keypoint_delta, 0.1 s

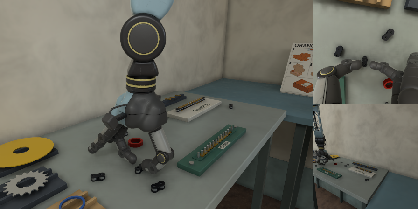R -41 284 452, -5 100 3, -81 -6 58, 20, tips 0 -23 158, 30 121 160, 0 20 160, -30 125 157. Camera 1159, 0 30 95, 100 0 0

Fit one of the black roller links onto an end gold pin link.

R501505500492499505506500495t500504500i500503497m500495500r500500500
